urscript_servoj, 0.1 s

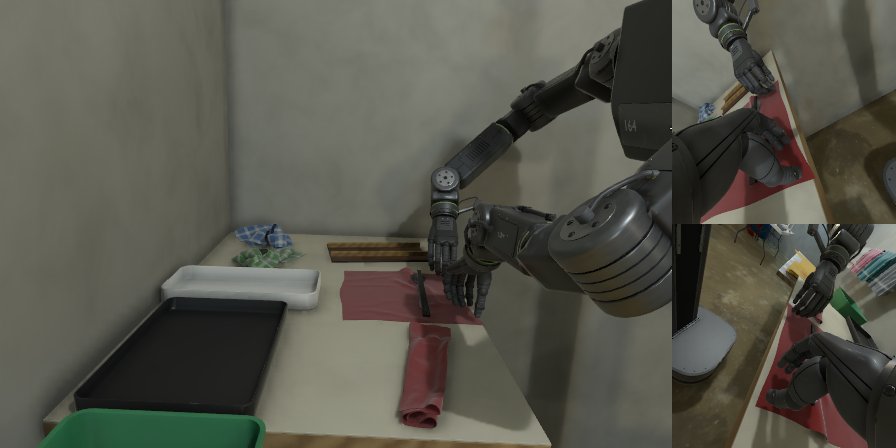R joints 24 78 -66 99 118 -43 -91, 329 -334 24, -4 1 -100, 14 99 1, 32, tips 13 17 105, 18 62 105, 3 62 105, -10 62 102, -23 63 92. L joints 45 15 -92 100 39 -48 13, 320 -130 24, -3 -2 -100, -21 98 -1, 32, tips 12 -17 105, 17 -61 105, 3 -61 105, -11 -62 102, -23 -64 91. Torso joints 852. Base. Camera 529 714 373, 5 -97 -24, -100 -6 2
servoj([0.4260, 1.3619, -1.1500, 1.7293, 2.0675, -0.7559, -1.5811]) # right
rq_move(154) # right
set_thumb([0.013, 0.017, 0.105]) # right
set_index([0.018, 0.062, 0.105]) # right
set_middle([0.003, 0.062, 0.105]) # right
set_ring([-0.010, 0.062, 0.102]) # right
set_little([-0.023, 0.063, 0.092]) # right
servoj([0.7825, 0.2558, -1.6033, 1.7377, 0.6739, -0.8322, 0.2245]) # left
rq_move(155) # left
set_thumb([0.012, -0.017, 0.105]) # left
set_index([0.017, -0.061, 0.105]) # left
set_middle([0.003, -0.061, 0.105]) # left
set_ring([-0.011, -0.062, 0.102]) # left
set_little([-0.023, -0.064, 0.091]) # left
set_torso([0.852])
set_base([0.000, 0.000, 0.0000])

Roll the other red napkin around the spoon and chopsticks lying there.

servoj([0.4179, 1.3431, -1.1518, 1.7044, 2.0705, -0.7538, -1.5980]) # right
rq_move(153) # right
set_thumb([0.013, 0.018, 0.105]) # right
set_ring([-0.010, 0.061, 0.102]) # right
servoj([0.7702, 0.2512, -1.6087, 1.7173, 0.6647, -0.8165, 0.2184]) # left
set_ring([-0.010, -0.062, 0.102]) # left
